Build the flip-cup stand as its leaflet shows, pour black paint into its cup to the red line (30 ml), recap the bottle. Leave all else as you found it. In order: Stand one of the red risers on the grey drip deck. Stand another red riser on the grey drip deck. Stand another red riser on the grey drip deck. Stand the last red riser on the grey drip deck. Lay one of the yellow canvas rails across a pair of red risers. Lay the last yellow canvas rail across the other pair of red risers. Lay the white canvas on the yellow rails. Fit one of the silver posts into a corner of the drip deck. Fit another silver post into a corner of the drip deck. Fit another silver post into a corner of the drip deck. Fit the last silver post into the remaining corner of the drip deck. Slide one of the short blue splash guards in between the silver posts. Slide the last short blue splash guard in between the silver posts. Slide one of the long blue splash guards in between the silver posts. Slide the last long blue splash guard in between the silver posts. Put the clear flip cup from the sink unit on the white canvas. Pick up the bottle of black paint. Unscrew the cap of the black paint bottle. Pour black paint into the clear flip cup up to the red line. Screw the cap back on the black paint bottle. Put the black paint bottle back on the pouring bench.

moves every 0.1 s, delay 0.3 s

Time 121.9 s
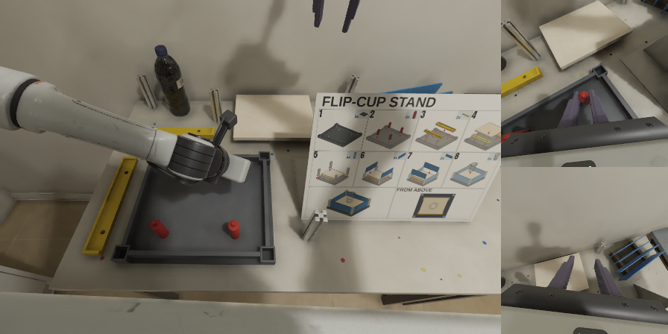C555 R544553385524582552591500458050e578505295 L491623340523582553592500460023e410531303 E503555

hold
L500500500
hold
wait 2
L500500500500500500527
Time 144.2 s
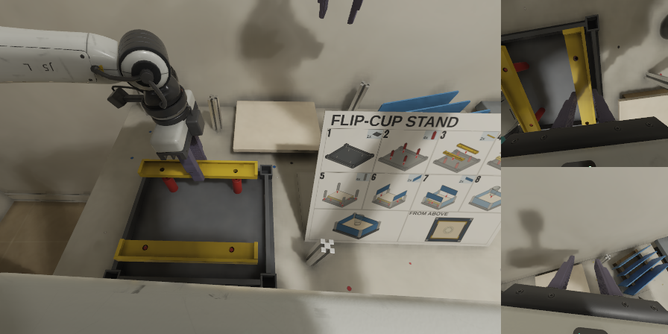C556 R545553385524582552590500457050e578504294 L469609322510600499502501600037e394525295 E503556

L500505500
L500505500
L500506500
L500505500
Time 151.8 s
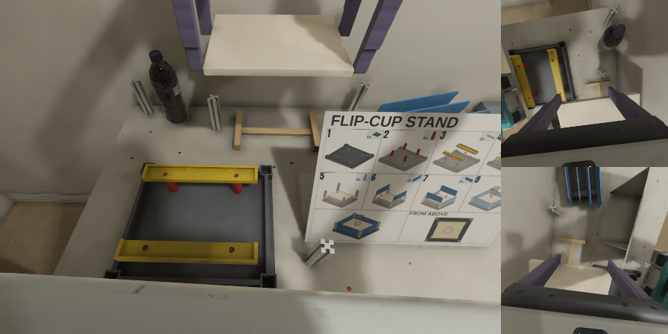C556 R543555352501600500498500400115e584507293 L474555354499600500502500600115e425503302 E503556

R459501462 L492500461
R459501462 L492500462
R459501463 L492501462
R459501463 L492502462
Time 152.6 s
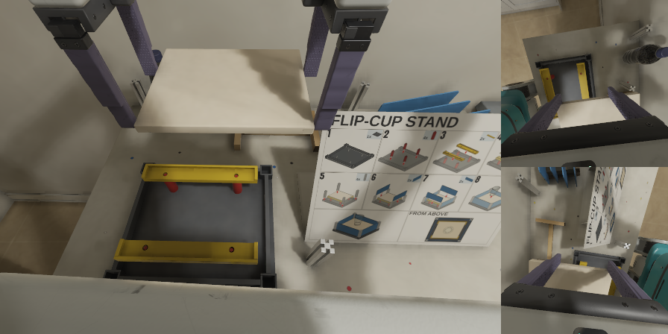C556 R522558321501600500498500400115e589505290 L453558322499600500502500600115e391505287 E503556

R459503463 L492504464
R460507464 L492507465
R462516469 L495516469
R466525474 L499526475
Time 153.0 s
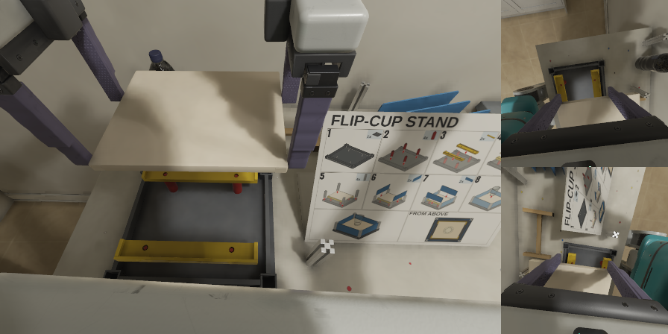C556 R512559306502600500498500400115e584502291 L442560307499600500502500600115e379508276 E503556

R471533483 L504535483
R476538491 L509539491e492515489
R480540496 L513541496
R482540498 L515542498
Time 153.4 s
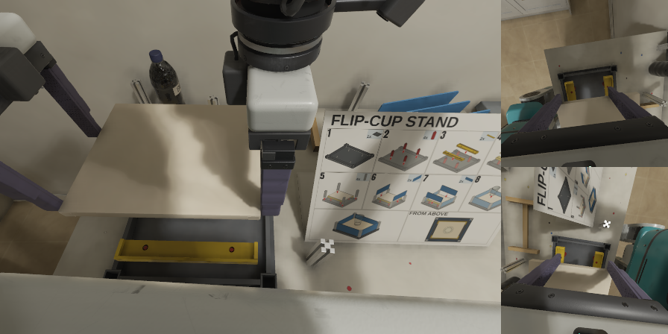C556 R504569294502600500498500400115e578501293 L434569295499600500502500600115e370515265 E503556

R482540499 L515542499
R482539499 L515541499
R482535499 L515537499
R482530499 L515532499
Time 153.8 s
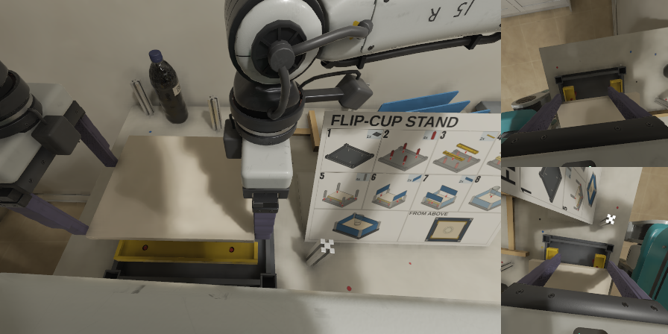C556 R503587292502600499498499400115e576509297 L433587294498600499502501600115e367522262 E503556

R482521499e497512503 L515523499
R482512499e498508502 L515514499
R482504500e499504501 L515506499
hold
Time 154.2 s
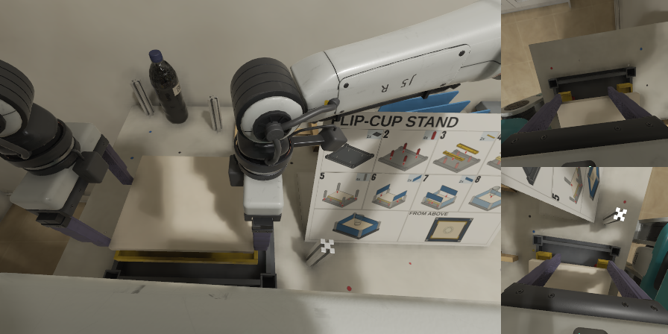C556 R503603292502600499498499400115e575518299 L433603294498600499502501600115e367527262 E503556

R483497500
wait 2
R482498500 L515500500
R482500500 L514502499
R481502500 L514504499
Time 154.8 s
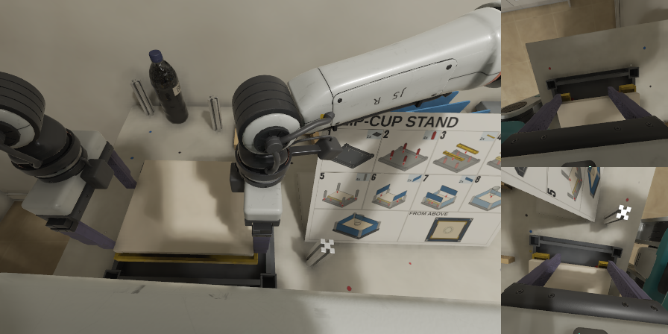C556 R503606292502600499498499400115e574520299 L433605294499600499502501600115e367528263 E503556

R482502500 L514505499
R482502500 L515505499
R483503499 L515504499
R483503499 L515504499
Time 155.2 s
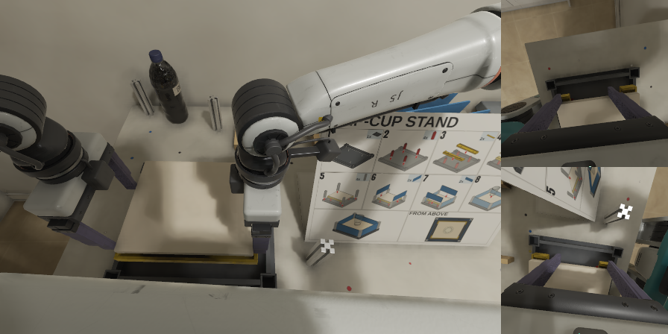C556 R502607292502600499498499400115e574520300 L433607294499600499502501600115e366529263 E503556

R483503500 L515504499
R482502500 L515505499e500498501
R500500500500500500500 L500499500500500500500
hold
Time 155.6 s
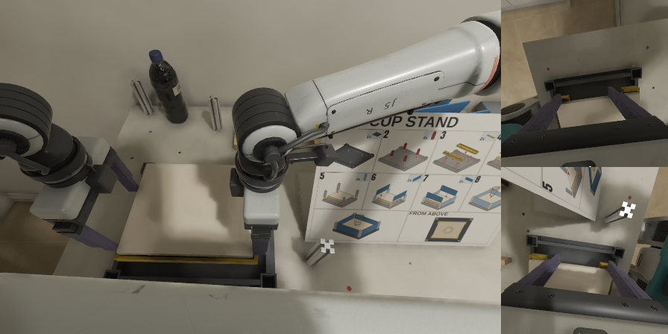C556 R502609292502600499498499400115e573522300 L433609294499600499502501600115e367530263 E503556

hold
hold
hold
hold
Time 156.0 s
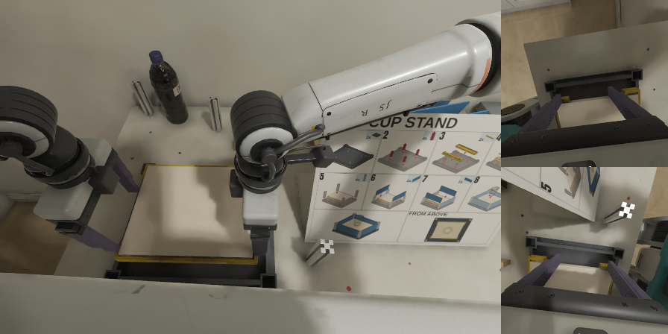C556 R503610292503600499497499400115e573522300 L433610294497600499502501600115e367529264 E503556

R509500500500501497500 L492500500500499503500
R518500499500503494500 L485500500500497505500
R518500499 L486499500500497504500
R511496500 L490495500
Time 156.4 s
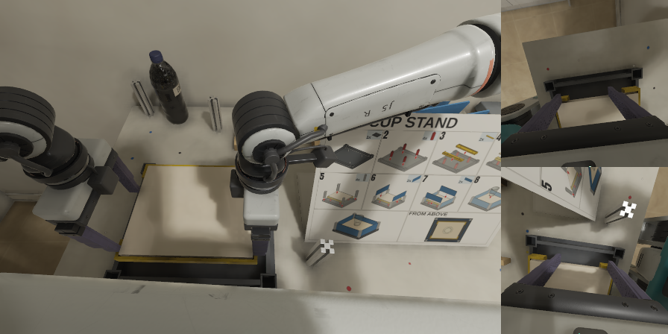C556 R502610292502600499498499400115e573522300 L433610294498600499502501600115e367529263 E503556

R507482500 L493482500
R504472500 L496472500
R502479499 L499479500
R501493500499500499500
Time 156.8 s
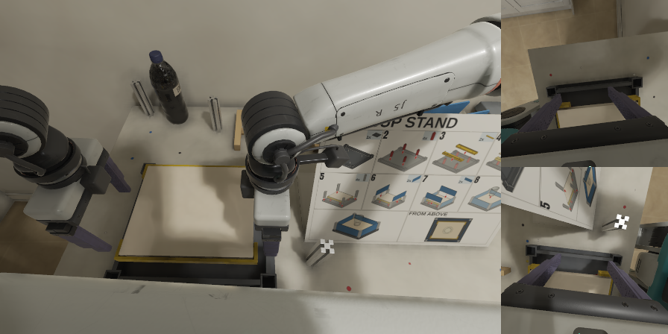C556 R509609292507600499495499400115e576521299 L427609294493600499499501600115e366529261 E503556

hold
R499501500
R500500501 L500499500499501500460
R503498509 L501495500499507499460
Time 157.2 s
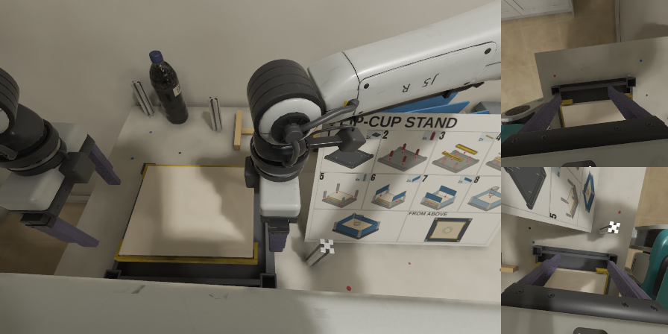C556 R510601292507600499495499400115e578516298 L426601294493600499499501600115e365528259 E503556

R505496520500500501500 L503490500499514497460
R508493533501500502500 L508485499499522495460
R512491544501500502500 L515481498499529494460
R514489553501500502500 L526482496500534493475
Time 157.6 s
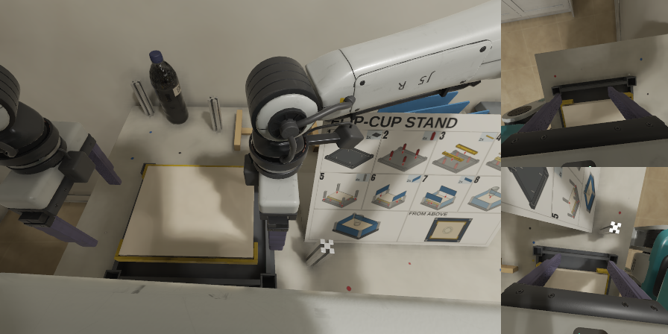C556 R510601293507600498495499400115e578517298 L427600294494600499504502600114e365527259 E503556

R515488557500500502500 L536485495500537493500
R515487558501500502500 L546490493501538492500
R515488556502500502500 L553495492502538492500
R513490549501500502500 L554498491503538491500e523492536
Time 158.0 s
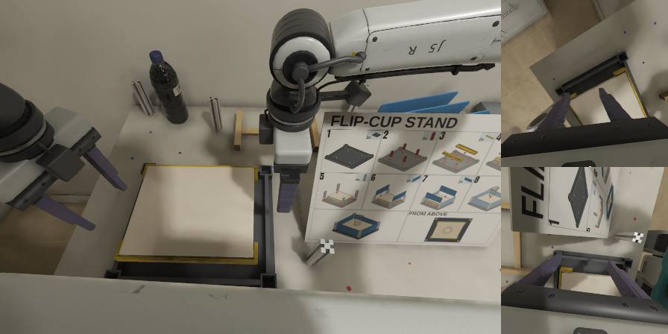C556 R515597312504600499495499400115e584517296 L434593293502600499544500590061e365526259 E503556

R510492540501500502500 L553499492504538491500e525491534
R506494528e493498502 L551500492506537491500
R504496517 L551499492507537491500
L551499492507537491500
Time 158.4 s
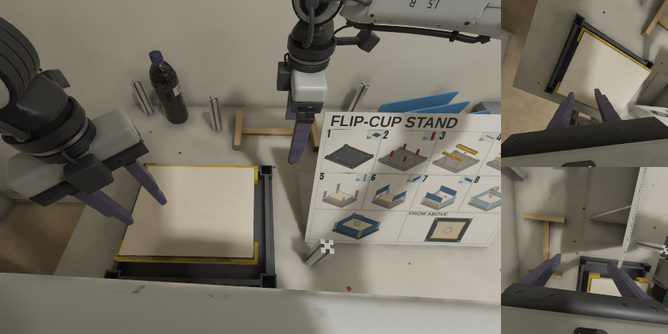C556 R521592335501600499495499400115e584519296 L455590289512599497586491550050e373522274 E503556

R501500502 L552500493508536490500
L552500493510536490500
L551499492511536490500e536504524
L551499492512536490500e537503521
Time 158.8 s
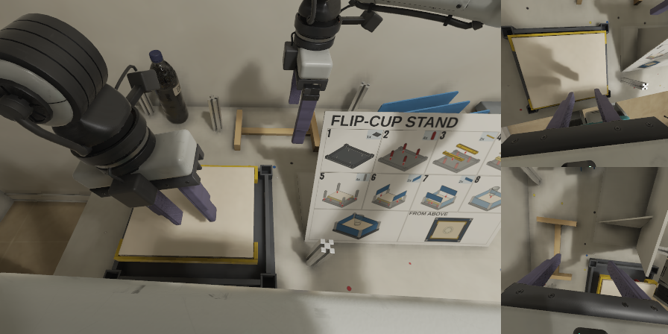C556 R524590344500600499495499400115e582518297 L478589285523597497597477495050e387521289 E503556

L551499493513535491500e540503519
L555500493513534491500e545505518
L559501492514533491500
L555503492515533490500
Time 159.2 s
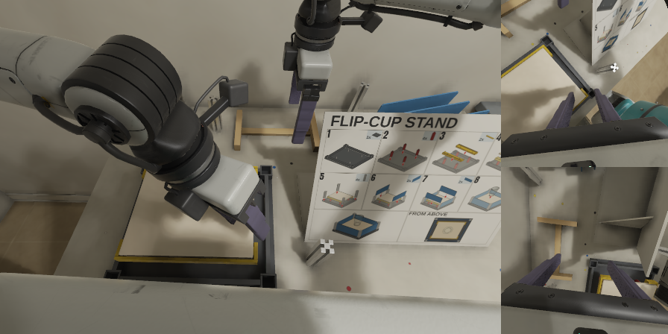C556 R524590344500600500495500400115e582518297 L500589282534594496575470441050e404523300 E503556

L547505493516533490500
L532507496515529491500
L518509498513523492500
L508507500509516494500
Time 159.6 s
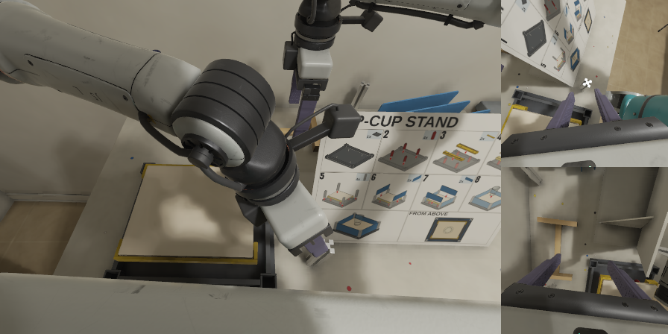C556 R524590344500600500495500400115e582518297 L524589278544590495531480407050e424525307 E503556

L503504501506509497500
L501502501503504499500
R500500500
hold
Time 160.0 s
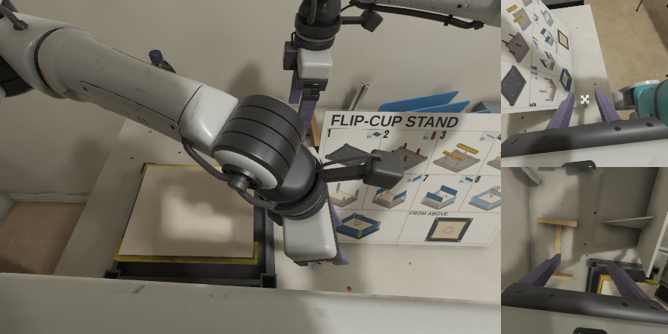C556 R524590344500600500495500400115e582518297 L534592276551586494494497400050e430528308 E503556

hold
hold
L499511500500501499500
L498522499501503499500
L498529499501503500500
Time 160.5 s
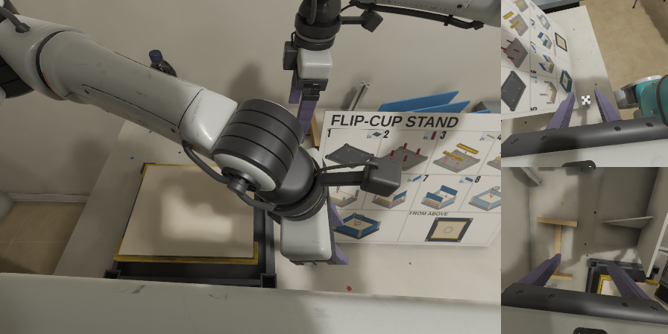C556 R524590344500600500495500400115e582518297 L534593276552585494490499401050e430529308 E503556

L500530500
L501525500
L500518501
L499509500
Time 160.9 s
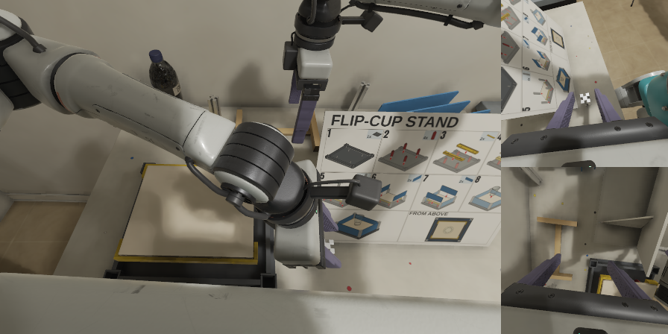C556 R524590344500600500495500400115e582518297 L534601276552585493487500401050e429534308 E503556

L499503500
hold
L500500500500500500460
L500500500500500500460
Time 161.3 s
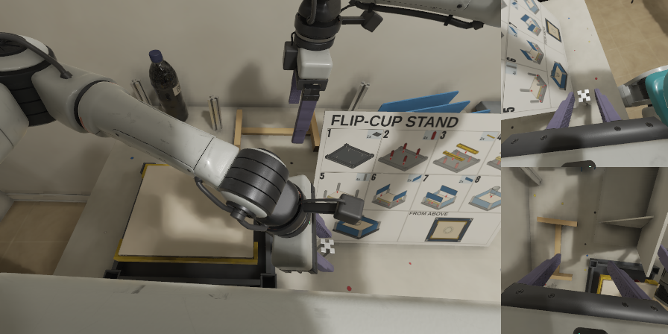C556 R524590344500600500495500400115e582518297 L534609276552585493487500401050e430539308 E503556

L500500500500500500460
hold
L500500500500500500471
hold
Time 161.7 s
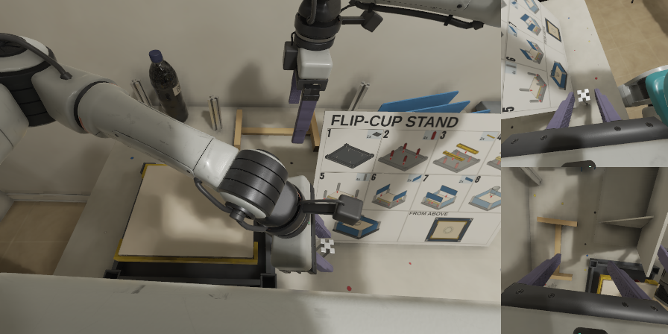C556 R524590344500600500495500400115e582518297 L534609276552585493487500401040e430539308 E503556

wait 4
L501489500
L501479501498498500500
L499480505492489502500
L498487509485479505500
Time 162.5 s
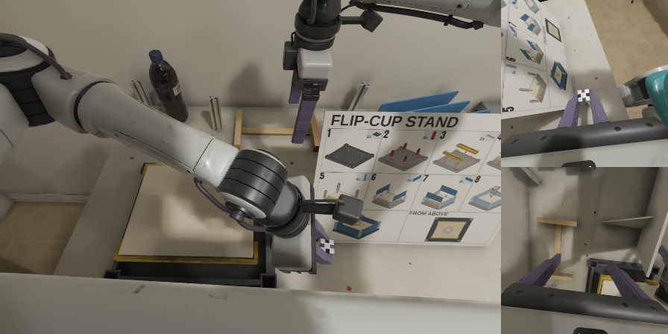C556 R524590344500600500495500400115e582518297 L534609276552585493487500401024e430539308 E503556

L497491511480473506500e496496500
L496493511479470507500e496497500
L496494510479469508500
L496494509479468509500
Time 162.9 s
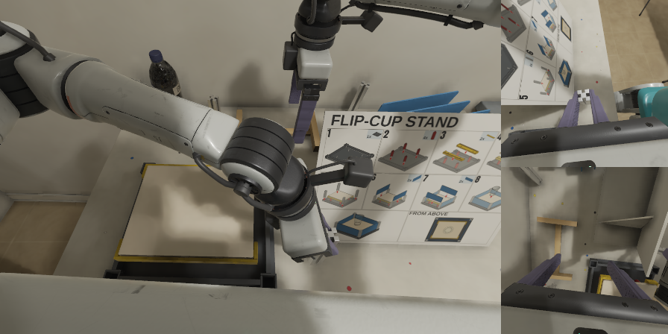C556 R524590344500600500495500400115e582518297 L533601279549586491509484402024e429535308 E503556

L495494508479468510500
L495494507480468510500
L494495505481468511500
L494494503482468511500
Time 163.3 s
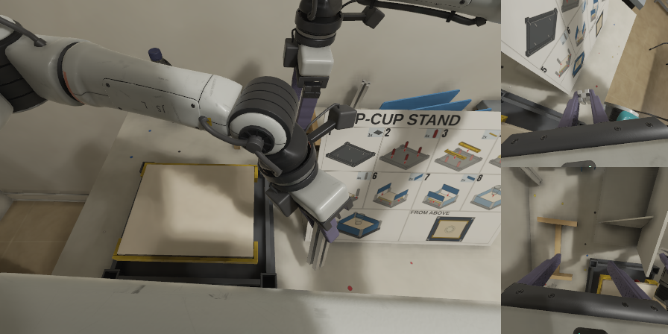C556 R524589344500600500495500400115e582517297 L531598283544588485555460427024e428534308 E503556

L494494502482468512500
L494495501482468512500
L493495499483467513500
L493495498484467514500e503488500
